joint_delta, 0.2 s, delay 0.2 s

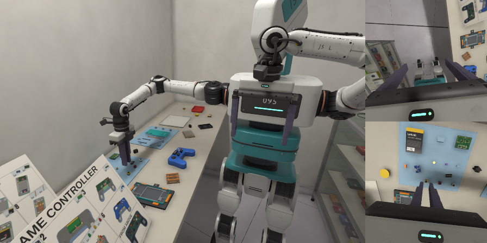R joints 73 98 -82 98 -89 80 -96, 324 -572 82, 1 0 -100, -100 -10 -1, 19. L joints 125 10 -89 87 124 -98 80, 373 -15 348, 0 0 -100, 0 -100 0, 128. Torso joints 404. Base. Camera 936 4 611, -84 -39 -38, -41 91 -1

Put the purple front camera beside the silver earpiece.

R515562447419524471358500 L500500500500500500500500
